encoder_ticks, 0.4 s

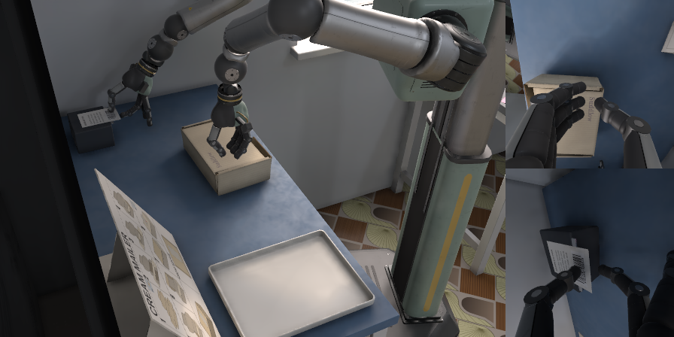R joints 83 25 -117 46 -23 8 -77, 841 -247 880, 60 22 -77, -72 -27 -64, 24, tips 0 -22 145, 23 102 129, 0 20 147, -23 102 129. L joints 114 11 -128 101 -54 14 21, 518 62 950, 4 2 -100, 91 40 4, 13, tips 0 16 145, 23 -14 147, 0 -14 147, -23 -14 147. Torso joints 775. Base. Camera 548 1230 1820, -6 -78 -62, -100 7 1
2987,2334,722,2567,1784,2141,1177,24,0,-22,145,23,102,129,0,20,147,-23,102,129,3341,2174,591,3200,1429,2209,2289,13,0,16,145,23,-14,147,0,-14,147,-23,-14,147,775,0,0,2048

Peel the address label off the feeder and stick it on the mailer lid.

2989,2326,722,2553,1780,2149,1177,11,0,-16,145,23,103,129,0,13,147,-23,103,129,3341,2174,591,3200,1429,2209,2289,13,0,16,145,23,-15,147,0,-15,147,-23,-14,146,775,0,0,2048
